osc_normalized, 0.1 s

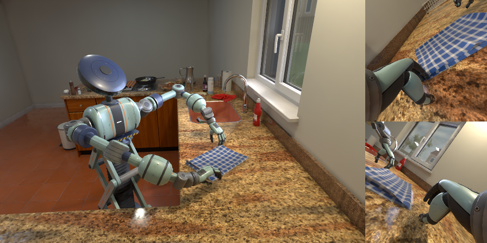R 693 153 44, 16 59 -79, 19 77 61, 36, tips 15 22 124, 21 73 125, 4 72 125, -12 73 121. L 452 515 22, -1 0 -100, -100 7 1, 48, tips 15 -15 124, 21 -78 125, 4 -78 125, -13 -79 122. Camera 1242 -621 771, -64 66 -39, 73 68 -3

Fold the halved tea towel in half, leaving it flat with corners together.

[0.000, 0.000, 0.000, 0.000, 0.000, 0.000, 0.25, 0.000, 0.000, 0.000, 0.000, 0.000, 0.000, 0.000, 0.000, 0.000, 0.000, 0.000, 0.000, 0.000, -0.001, -0.012, 0.000, 0.000, 0.000, -0.01, 0.000, 0.000, 0.000, 0.000, 0.000, 0.000, 0.000, 0.000, 0.000, 0.000, 0.000, 0.000]
